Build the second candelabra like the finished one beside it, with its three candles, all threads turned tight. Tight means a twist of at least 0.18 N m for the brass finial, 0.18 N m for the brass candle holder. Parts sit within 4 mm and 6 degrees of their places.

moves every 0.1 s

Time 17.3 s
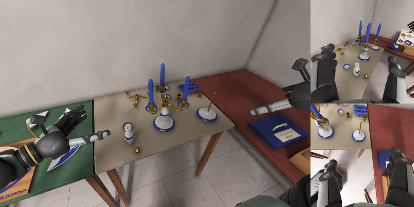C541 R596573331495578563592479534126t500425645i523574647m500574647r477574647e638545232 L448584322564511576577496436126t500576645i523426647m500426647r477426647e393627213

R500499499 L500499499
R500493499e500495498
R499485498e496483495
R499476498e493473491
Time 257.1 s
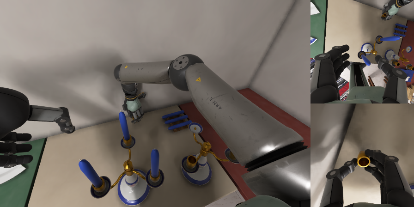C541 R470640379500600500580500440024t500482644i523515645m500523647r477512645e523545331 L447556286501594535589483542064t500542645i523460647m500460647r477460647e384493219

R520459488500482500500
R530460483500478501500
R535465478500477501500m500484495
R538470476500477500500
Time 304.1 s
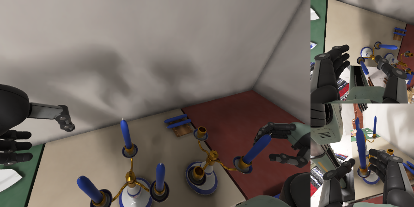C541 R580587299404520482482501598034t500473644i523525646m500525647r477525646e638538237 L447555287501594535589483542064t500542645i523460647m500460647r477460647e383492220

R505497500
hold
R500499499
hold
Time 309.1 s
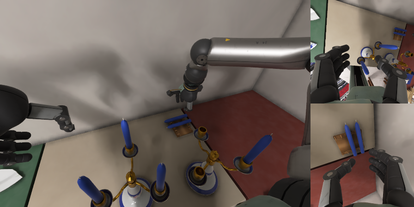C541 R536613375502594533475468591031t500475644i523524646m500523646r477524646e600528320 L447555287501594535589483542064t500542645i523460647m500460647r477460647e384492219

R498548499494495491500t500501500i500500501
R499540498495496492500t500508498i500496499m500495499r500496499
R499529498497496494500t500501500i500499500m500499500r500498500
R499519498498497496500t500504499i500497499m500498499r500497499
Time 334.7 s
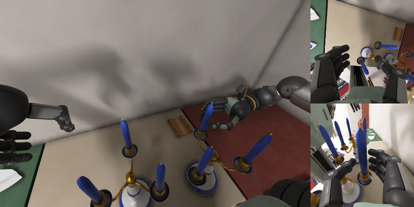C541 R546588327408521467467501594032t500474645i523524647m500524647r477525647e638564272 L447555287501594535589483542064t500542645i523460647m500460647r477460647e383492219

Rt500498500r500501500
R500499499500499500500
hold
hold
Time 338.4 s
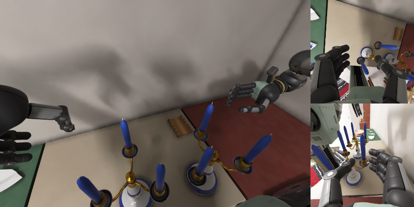C541 R571577336408521466465500594034t500473645i523525647m500525647r477525647e631531283 L447555287501594535589483542064t500542645i523460647m500460647r477460647e383493219

hold
hold
hold
hold
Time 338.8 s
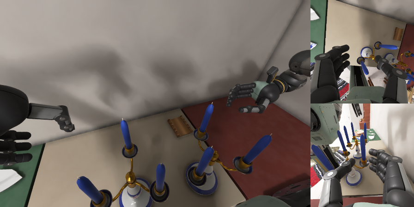C541 R571577336408521466465500594034t500473645i523525647m500525647r477525647e631532283 L447555287501594535589483542064t500542645i523460647m500460647r477460647e383493219

done
